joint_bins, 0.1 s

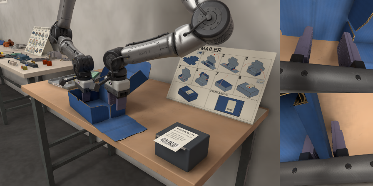R joints 9 26 -83 102 12 -85 -91, 147 -88 26, -2 -13 -99, -13 -98 14, 19. L joints 4 50 -69 120 23 -70 -119, 183 207 92, -1 -8 -100, -13 -99 8, 44. Torso joints 587. Base. Camera 658 810 409, -66 -67 -34, -71 70 0

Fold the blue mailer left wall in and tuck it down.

128 128 128 128 128 128 128 52 128 133 128 118 132 142 122 116 128 128 128 128
